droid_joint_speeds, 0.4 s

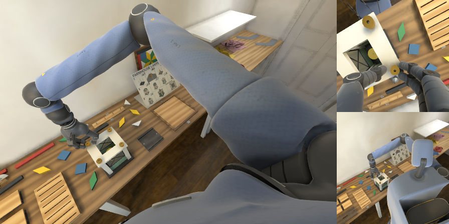R joints 94 -2 -110 97 -69 2 109, 624 219 208, 0 0 -100, 18 98 0, 29, tips 0 -26 176, 15 24 178, -15 25 178. Torso joints 884. Base. Camera 128 -33 895, 58 -26 -77, -40 -91 0

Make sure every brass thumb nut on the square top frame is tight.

[0.17, -0.08, -0.22, 0.02, 0.25, 0.14, -1.69, 0.81, 0.000, 0.000, 0.000, 0.000, 0.000, 0.000, 0.000, 0.000, 0.000, 0.002, 0.000, 0.000, 0.000]
